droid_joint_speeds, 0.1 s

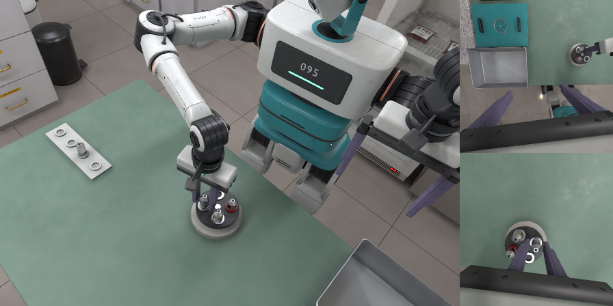R joints 101 18 -102 89 -79 82 -121, 474 -53 79, 0 0 -100, 16 -99 0, 36. L joints 139 51 -101 101 125 -110 53, 372 260 333, 0 0 -100, 0 -100 0, 128. Torso joints 377. Base. Camera 830 198 824, -55 -31 -78, -59 80 10

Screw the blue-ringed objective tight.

[-0.02, -0.02, 0.02, -0.04, 0.00, 0.03, -0.28, 0.72, 0.00, 0.00, 0.00, -0.01, 0.00, 0.00, -0.01, 0.00, -0.001, 0.000, 0.000, 0.00]
